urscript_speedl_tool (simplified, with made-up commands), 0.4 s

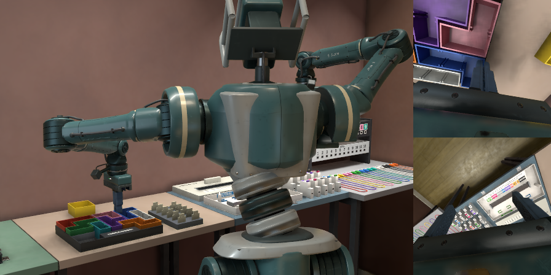R 335 200 1690, 0 100 0, -97 0 -24, 110. L -289 476 1578, 0 100 0, -60 0 80, 1. Base. Camera 516, 0 15 99, 100 0 0

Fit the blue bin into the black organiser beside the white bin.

right: speedl(in_tool([0.000, 0.000, 0.000, 0.00, 0.00, 0.00]), a=5)
right: rq_move(0)
left: speedl(in_tool([0.000, 0.000, -0.025, 0.00, 0.00, 0.00]), a=5)
left: rq_move(218)
set_base([0.000, 0.000, 0.000])
